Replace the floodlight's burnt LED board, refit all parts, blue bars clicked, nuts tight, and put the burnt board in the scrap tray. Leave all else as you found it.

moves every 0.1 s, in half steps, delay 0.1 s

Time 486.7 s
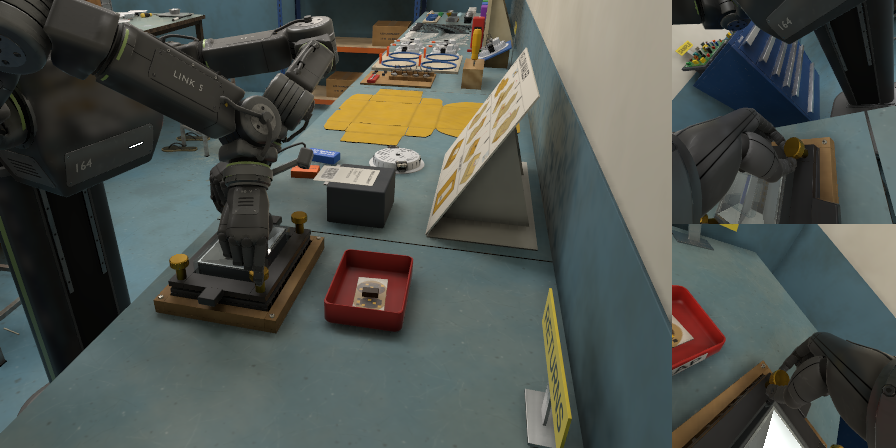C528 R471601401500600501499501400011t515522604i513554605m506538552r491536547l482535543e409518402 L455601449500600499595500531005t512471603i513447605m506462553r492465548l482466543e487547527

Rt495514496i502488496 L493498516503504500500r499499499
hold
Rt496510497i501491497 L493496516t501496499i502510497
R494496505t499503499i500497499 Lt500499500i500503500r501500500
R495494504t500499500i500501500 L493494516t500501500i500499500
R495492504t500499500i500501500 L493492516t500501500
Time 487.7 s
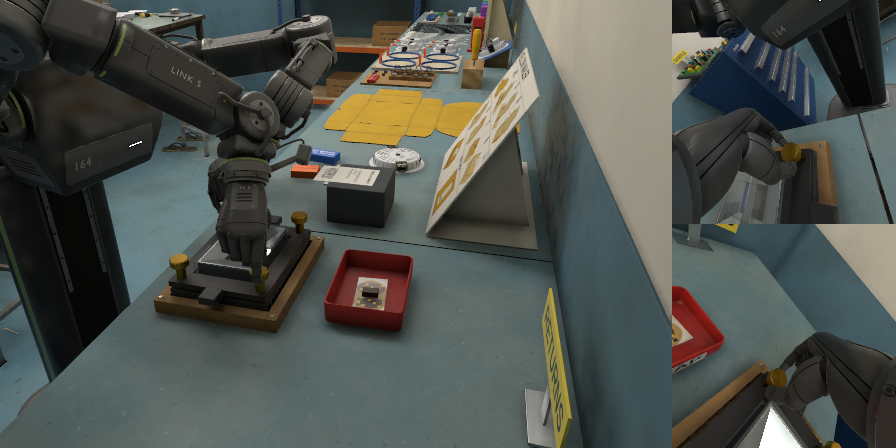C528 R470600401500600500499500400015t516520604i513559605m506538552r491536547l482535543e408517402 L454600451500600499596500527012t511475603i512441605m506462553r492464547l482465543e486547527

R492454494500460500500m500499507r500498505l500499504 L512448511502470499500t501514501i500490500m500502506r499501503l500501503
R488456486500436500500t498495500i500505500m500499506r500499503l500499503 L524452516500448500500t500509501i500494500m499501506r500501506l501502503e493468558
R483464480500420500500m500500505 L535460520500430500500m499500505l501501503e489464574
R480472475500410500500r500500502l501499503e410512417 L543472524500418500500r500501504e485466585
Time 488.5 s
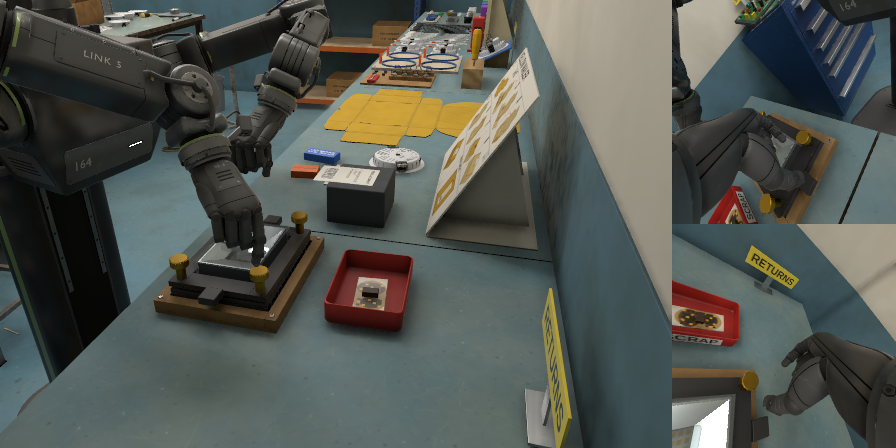C528 R466589396500600500566500424029t513510604i513568605m506536562r492534553l482533549e386518383 L464589456500600500562500579029t512489605i513432605m505463562r492466555l482467549e483537546

R475482466500406500500 L549480527500412500500
R474482469500406500500r500500501 L548480530500412500500
R477482470502406499500 L548480530500412500500
R477482470500406497500 L550480529500414500500
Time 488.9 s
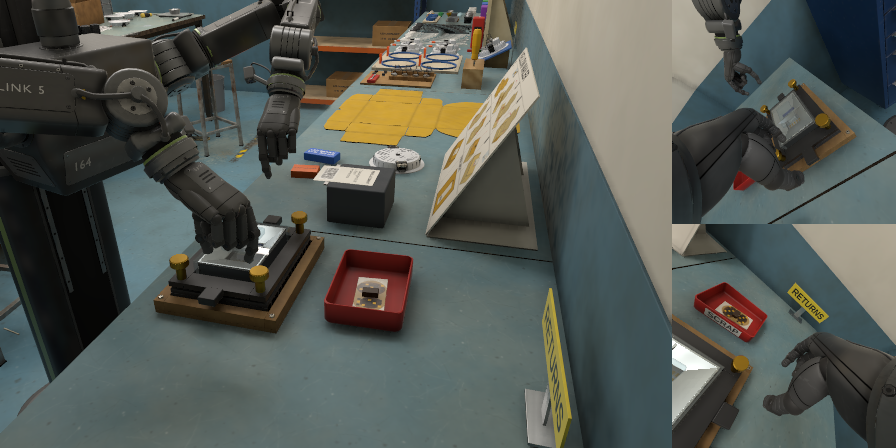C528 R462586390499600500595501469029t513510604i513568605m506537562r492534555l482533550e370530371 L472586460500600500516500599029t512489605i513432605m505463562r492466556l482467550e478531556

R479482468500404497500 L547480526500418500500e480478522
R476482468499404498500 L537484519500436500500
R478484471499408498500 L523490515499456498500
R482486478499428498500
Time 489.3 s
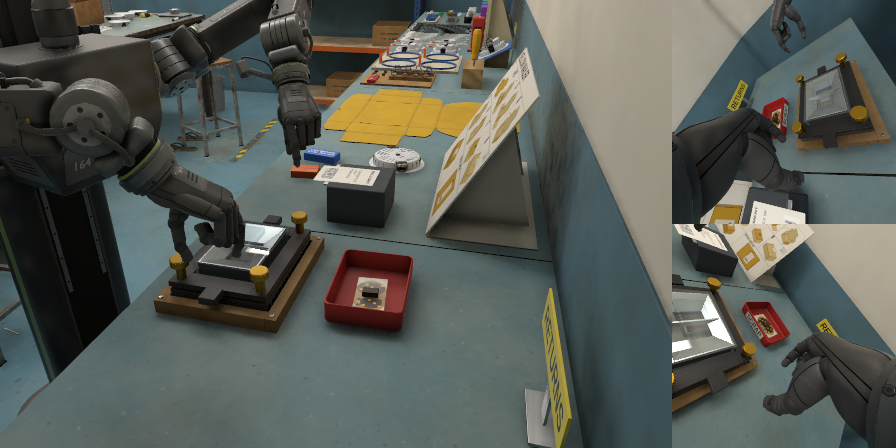C528 R458583384499600500596500530029t513510604i513568605m506537562r492534555l482533550e363540367 L481582465499600500467500594029t512489605i513432605m505463562r492466556l482467550e473526562

R488490489500452497500 L503498503
Re508500501
R497498500500490500500
hold
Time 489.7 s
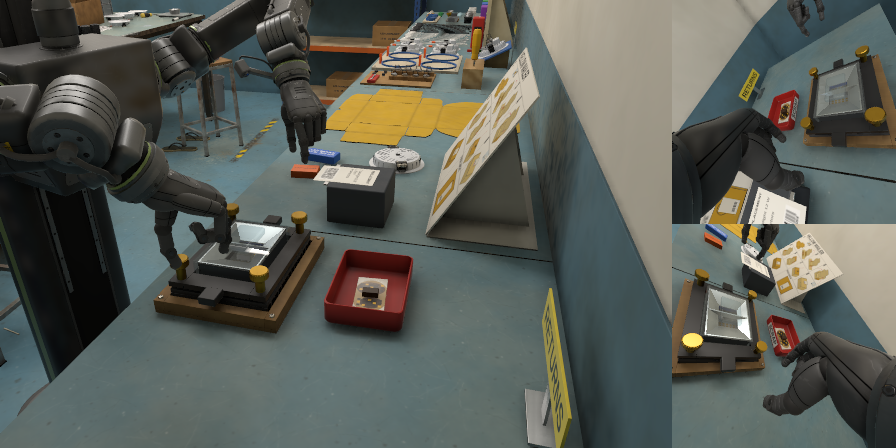C528 R456582382501600500584499554029t513510604i513568605m506537562r492534555l482533550e364542366 L482582465500600499461500592029t512489605i513432605m505463562r492466556l482467550e473526562

hold
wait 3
R497498500
hold
hold
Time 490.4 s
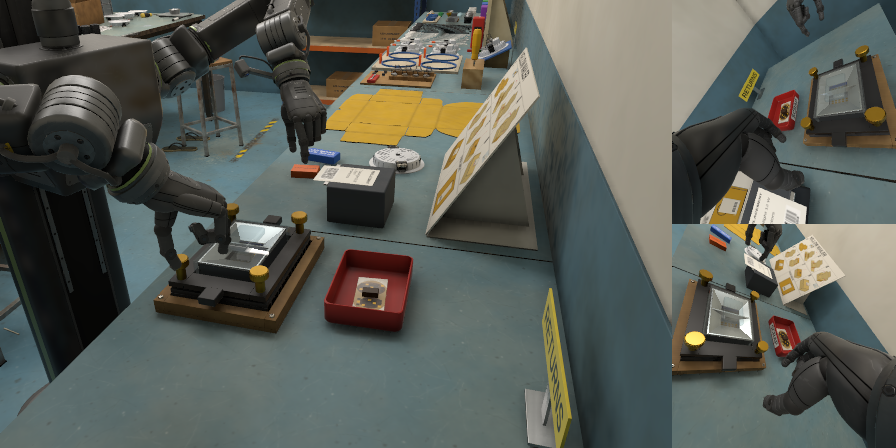C528 R456582382500600500584500555029t513510604i513568605m506537562r492534555l482533550e364541367 L482582465500600500461500592029t512489605i513432605m505463562r492466556l482467550e473526562

hold
R498500501
hold
hold
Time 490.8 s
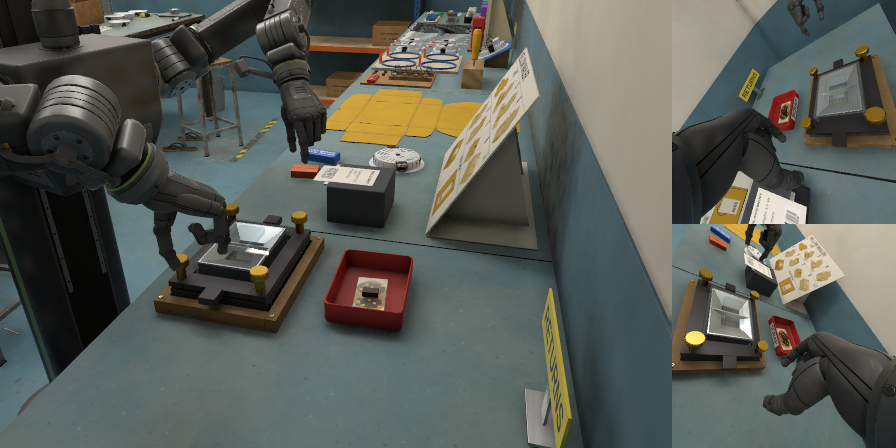C528 R456582382500600500584500555029t513510604i513568605m506537562r492534555l482533550e364541367 L482582465500600500461500592029t512489605i513432605m505463562r492466556l482467550e473526562

hold
hold
hold
hold
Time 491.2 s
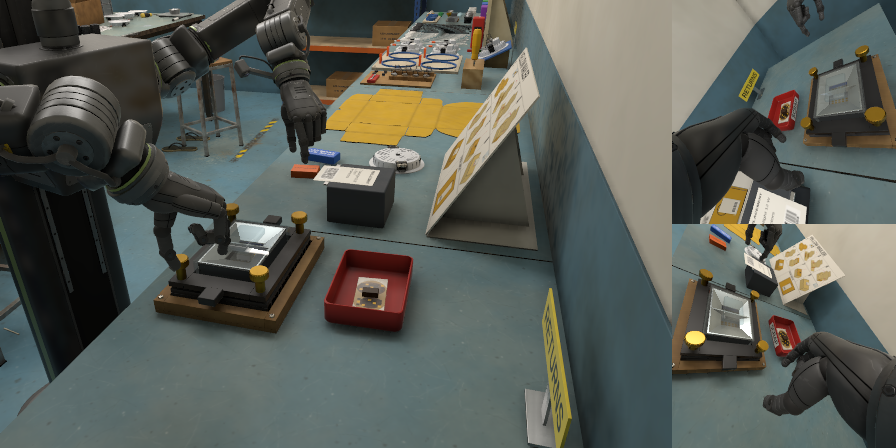C528 R456582382500600500584500555029t513510604i513568605m506537562r492534555l482533550e364542367 L482582465500600500461500592029t512489605i513432605m505463562r492466556l482467550e473526562

done
